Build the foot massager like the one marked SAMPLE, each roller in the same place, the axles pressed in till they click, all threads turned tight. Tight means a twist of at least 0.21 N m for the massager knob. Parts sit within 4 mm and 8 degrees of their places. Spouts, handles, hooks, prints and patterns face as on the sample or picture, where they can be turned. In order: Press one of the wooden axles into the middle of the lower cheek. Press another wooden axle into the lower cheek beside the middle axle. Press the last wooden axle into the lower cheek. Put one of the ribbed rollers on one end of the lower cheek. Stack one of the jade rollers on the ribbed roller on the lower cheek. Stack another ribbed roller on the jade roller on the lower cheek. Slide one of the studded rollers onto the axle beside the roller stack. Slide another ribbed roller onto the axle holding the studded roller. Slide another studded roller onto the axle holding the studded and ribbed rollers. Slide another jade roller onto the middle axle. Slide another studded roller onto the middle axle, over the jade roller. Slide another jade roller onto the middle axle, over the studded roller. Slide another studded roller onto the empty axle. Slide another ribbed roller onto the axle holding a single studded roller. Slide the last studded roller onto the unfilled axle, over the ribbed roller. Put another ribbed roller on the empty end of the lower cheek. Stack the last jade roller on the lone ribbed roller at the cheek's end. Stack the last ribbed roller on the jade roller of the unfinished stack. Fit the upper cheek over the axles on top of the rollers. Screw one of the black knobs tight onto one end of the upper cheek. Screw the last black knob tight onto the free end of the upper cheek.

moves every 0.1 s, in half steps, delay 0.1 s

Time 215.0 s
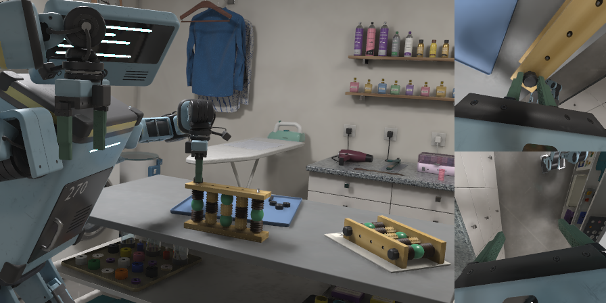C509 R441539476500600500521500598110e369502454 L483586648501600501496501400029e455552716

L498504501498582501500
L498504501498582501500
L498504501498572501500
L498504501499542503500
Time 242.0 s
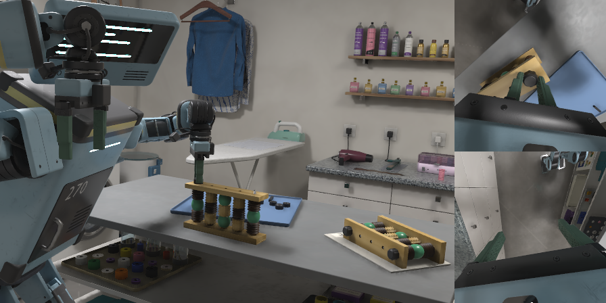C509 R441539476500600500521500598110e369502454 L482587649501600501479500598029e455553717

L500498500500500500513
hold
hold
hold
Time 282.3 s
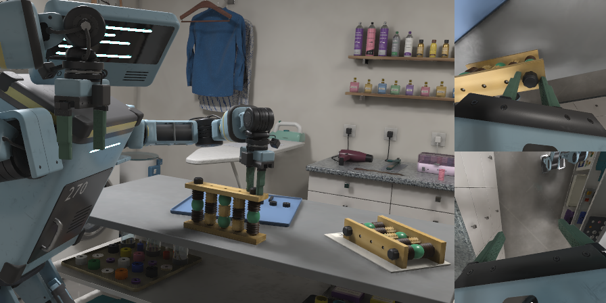C509 R441539476500600500521500598110e369503454 L526588622500600501563501422038e488551685

L500500500500398500500
L500502500500398500500
L500500500500396500500e500496500
L500500500500404500500
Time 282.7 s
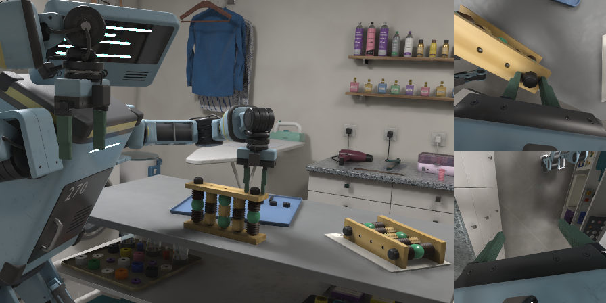C509 R441539476500600500521500598110e369503454 L526588622500600501599500487038e487551685

L500500500498440501500
hold
L500500500501496502500
hold
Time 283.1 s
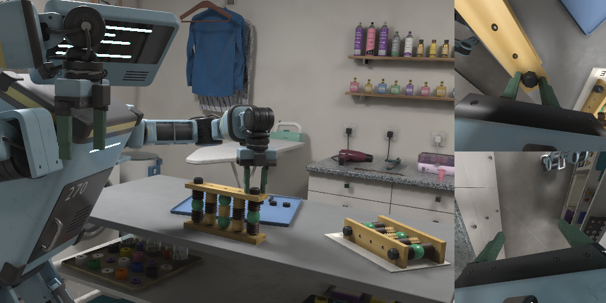C509 R441539476500600500521500598110e369503454 L526587622500600500597500523038e487551685

hold
L500502500500502500477
hold
hold
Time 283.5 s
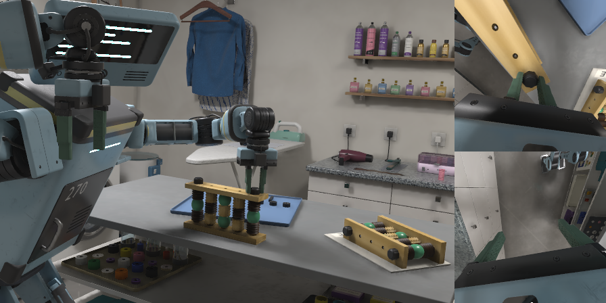C509 R441539476500600500521500598110e369503454 L526587622499600500597501523029e487551685

hold
L500504500500502500500
L500514500500516500500
L500526500500530500500
L500530500499534498500
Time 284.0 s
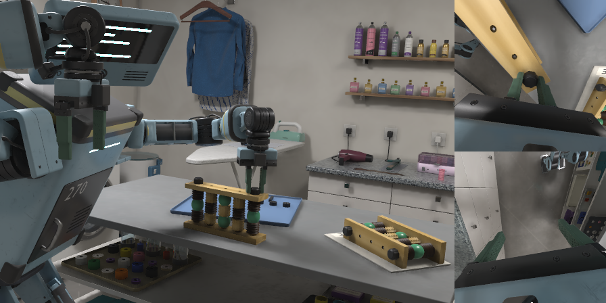C509 R441539476500600500521500598110e369502454 L526587622499600500599501514029e488551685

L500530500499532498500
L503502501500492500500
hold
hold
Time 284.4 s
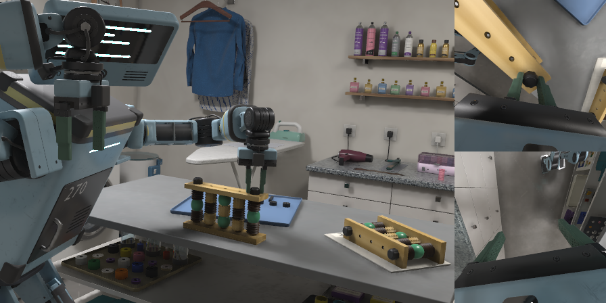C509 R441539476499600500521500598110e369503454 L526587622499600500599501511029e488551685

hold
hold
L500516500
L500526500500500500500
L500528500500508500500
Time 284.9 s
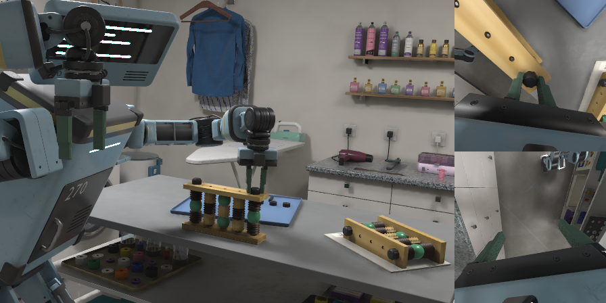C509 R441539476500600500521500598110e369502454 L526587622499600500599501512029e488551685

L500530500500518500500
L500530500500524500500
L500530500500524500500
L500530500500518500500
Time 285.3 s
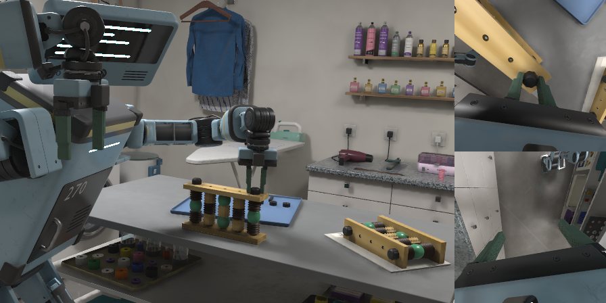C509 R440539476500600500521500598110e369502454 L526587622499600500600501505029e488552684

hold
hold
L500516500
L500504500
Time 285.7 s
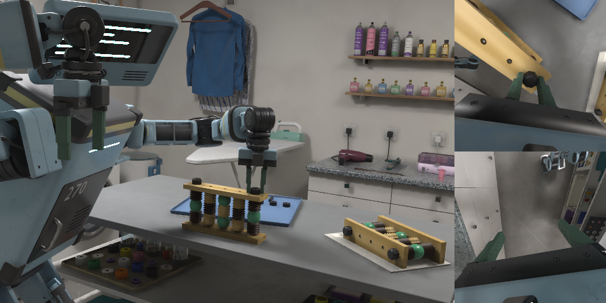C509 R440539476500600500521500598110e369503454 L526587622499600500600501499029e488552684

L500500500
hold
hold
L500500500500504500513
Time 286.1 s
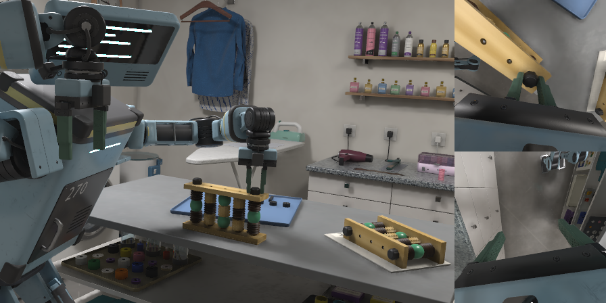C509 R441539476500600500521500598110e369503454 L526587622499600500600501498029e488552685

hold
hold
hold
L500498500e500492500
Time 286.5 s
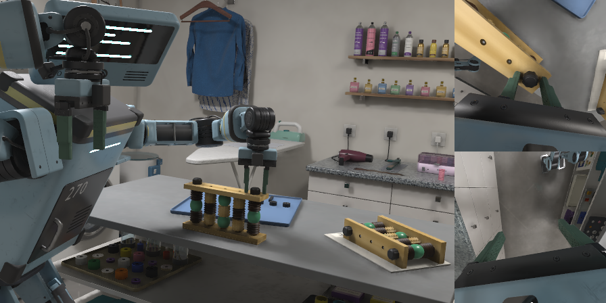C509 R441539476500600500521500598110e369502454 L526587622499600500600501496042e488552685

L500486500e500478500
L500468500e500464500
L496446499e498456501
L489426498e496442499
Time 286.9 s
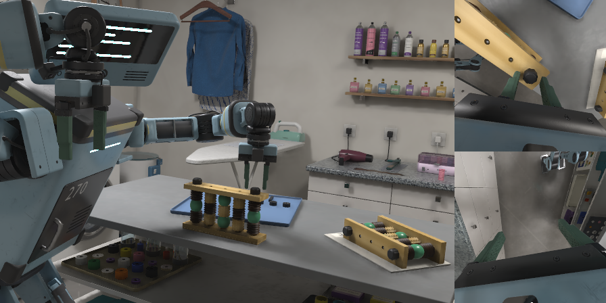C509 R441539476499600500521500598110e369502454 L526583622499600500600501496042e488547685

L473418490e493430498
Re498500501 L455424486e487430500
L441438482e486444503
L437452484e487460505
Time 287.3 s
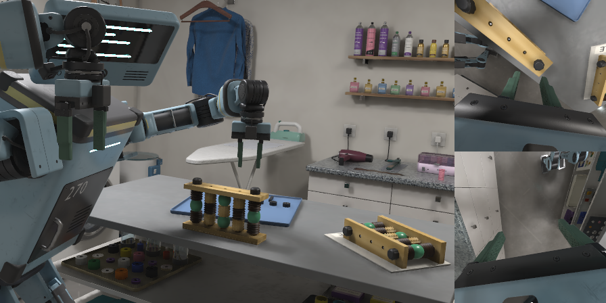C509 R441539476500600500521500598110e369502454 L518565619500600500600500496042e485531685

L449470486e494478500
L467482490e494480500
L485492494501500502500e496484499
hold
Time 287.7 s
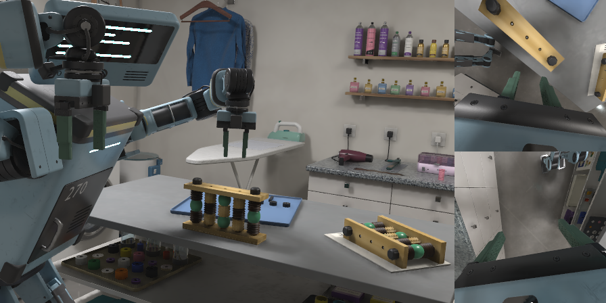C509 R441539476500600500521500598110e369502454 L510560617500600501600500496042e484527685

L500500500
hold
hold
hold
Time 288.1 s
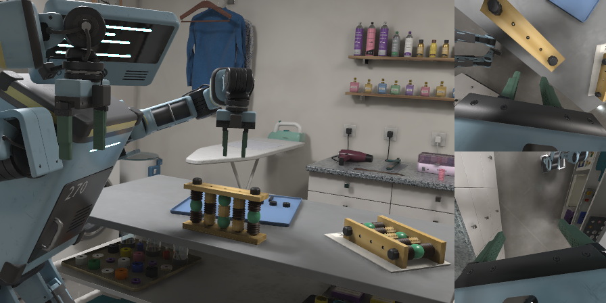C509 R441539476500600500521500598110e369502454 L510560617499600501600501496042e484526685

hold
hold
hold
hold
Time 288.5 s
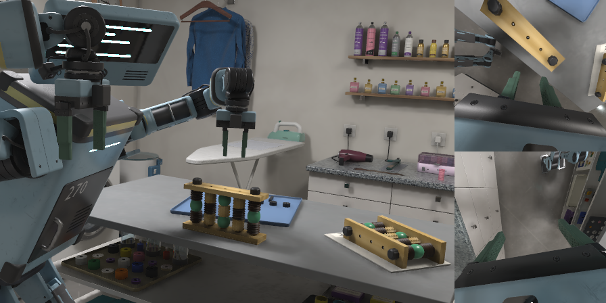C509 R441539476500600500521500598110e369502454 L510560617499600501600501496042e484526685

hold
hold
hold
hold
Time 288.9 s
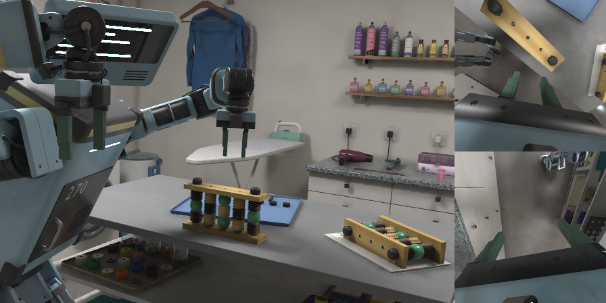C509 R441539476500600500521500598110e369502454 L510560617499600501600501496042e484526685

done
